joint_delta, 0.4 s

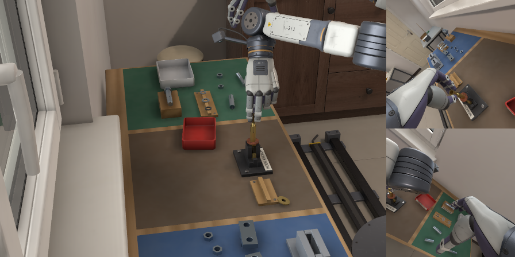R joints 105 38 -73 102 74 -97 61, 559 -132 293, 0 0 -100, 100 0 0, 96, tips 15 -12 123, 21 106 124, 4 106 125, -13 107 122, -28 104 102. L joints 108 9 -108 71 85 -109 134, 615 101 146, 0 0 -100, -20 -98 0, 7, tips 15 -36 124, 24 -57 125, 6 -57 125, -10 -42 56, -22 -42 51. Torso joints 579. Camera 910 1275 867, -10 -84 -53, -99 14 -3

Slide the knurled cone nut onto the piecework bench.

R500500500501500500500500 L511503487508494528461493t501485495i498509497m500506497r499499500l501501501
